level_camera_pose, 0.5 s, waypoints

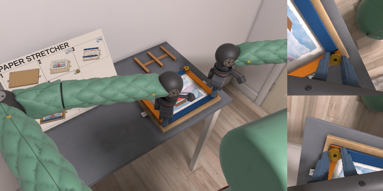R 315 792 696, 0 100 0, -46 0 -89, 24. L 90 791 548, -1 100 0, -14 0 -99, 23. Base. Camera 1640, 1 76 65, 100 -1 0
R579698424500600500454500411024 L523698387499600500486500401023 B500500500

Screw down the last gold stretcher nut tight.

R579698424501600500400501499000 L523698387499600500406499466000
